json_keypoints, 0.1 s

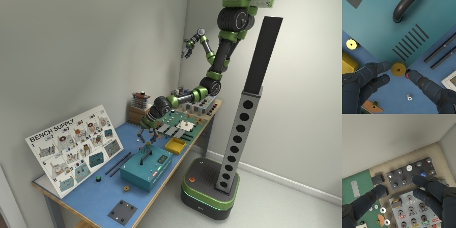R 534 -266 1243, 37 -4 -93, -26 -96 -6, 42, tips 0 -30 145, 12 29 147, -12 29 146. L 330 627 914, 0 -1 -100, 78 62 -1, 28, tips 0 23 145, 12 -22 147, -12 -21 146. Base. Camera -145 1382 1556, 37 -81 -46, -88 -46 9
{"right": {"points": [489.7, -260.9, 1354.2, 542.1, -235.9, 1244.8, 526.3, -295.4, 1241.0], "thumb": [0.0, -29.9, 145.3], "index": [11.5, 29.0, 146.9], "middle": [-11.5, 28.8, 146.3]}, "left": {"points": [330.6, 627.9, 1034.1, 349.1, 641.5, 913.9, 311.7, 611.6, 914.3], "thumb": [0.0, 23.4, 145.5], "index": [11.5, -21.7, 146.7], "middle": [-11.5, -21.5, 146.4]}, "base": [0.0, 0.0, 0.000]}

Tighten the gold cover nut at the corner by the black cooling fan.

{"right": {"points": [489.7, -260.8, 1354.3, 542.0, -235.8, 1244.8, 526.2, -295.2, 1241.0], "thumb": [0.0, -30.1, 145.3], "index": [11.5, 28.7, 146.9], "middle": [-11.5, 28.6, 146.2]}, "left": {"points": [330.7, 626.8, 1022.3, 348.2, 642.8, 902.3, 313.5, 609.7, 902.3], "thumb": [0.0, 23.5, 145.4], "index": [11.5, -21.4, 146.6], "middle": [-11.5, -21.6, 146.3]}, "base": [-0.1, 0.2, 0.000]}
